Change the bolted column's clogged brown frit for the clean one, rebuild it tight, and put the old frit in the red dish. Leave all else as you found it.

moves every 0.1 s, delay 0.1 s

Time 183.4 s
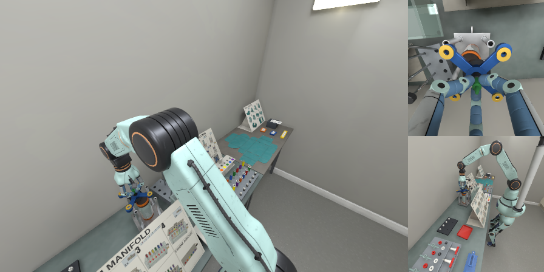C532 R417637351500600500403500476009t500489646i512507646m489506646e482536307

R452500483
R451501483
R453508483
R457518484
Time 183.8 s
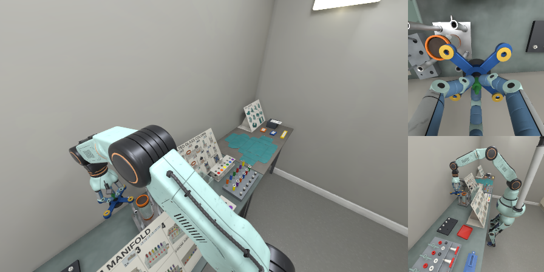C532 R396638344501600500403501476009t500489646i512507646m489506646e470546306

R467532488
R479543493
R487550496
R490551497
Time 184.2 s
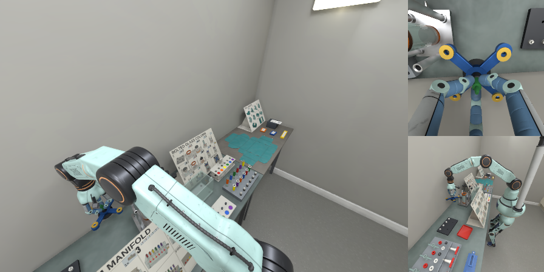C532 R383653339501600500403501476009t500489646i512507646m489506646e459561305

R493550497
R494547497500500501500
R497541498
R499532499
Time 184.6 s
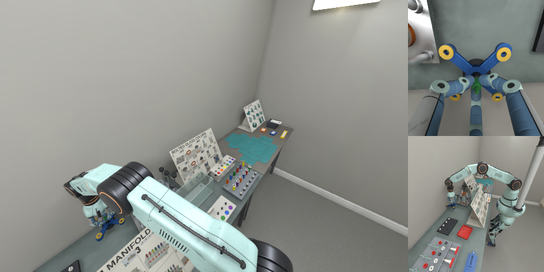C532 R380675338501600500403501476009t500489646i512507646m489506646e453574307

R499522500
R500514500
R500509500
R501507500
